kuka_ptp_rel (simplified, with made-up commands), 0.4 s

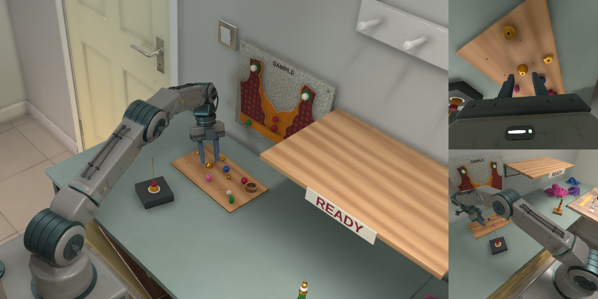R joints -16 65 6 47 -22 83 -40, 691 142 902, -15 -34 -93, 91 -42 1, 38. Torso joints 534. Base. Camera -308 -917 2101, 56 55 -62, 73 -68 4

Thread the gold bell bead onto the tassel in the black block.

PTP_REL {A1 -0.06, A2 1.14, A3 -0.10, A4 0.03, A5 -0.06, A6 -1.00, A7 0.32}
